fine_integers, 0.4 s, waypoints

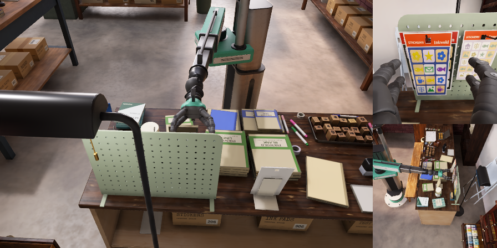R 412 906 238, 26 96 -11, 97 -26 1, 119, tips 18 -68 146, 18 68 147, -18 68 147, -18 -68 147. Camera 580 1567 888, -16 -73 -67, -98 22 0
41200,90552,23829,-14936,-11517,-13372,11940,1842,-6786,14638,1842,6753,14691,-1842,6791,14657,-1842,-6800,14690

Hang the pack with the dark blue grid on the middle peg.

39762,91048,23835,-14948,-11485,-13362,11969,1842,-6715,14642,1842,6788,14681,-1842,6773,14704,-1842,-6835,14680
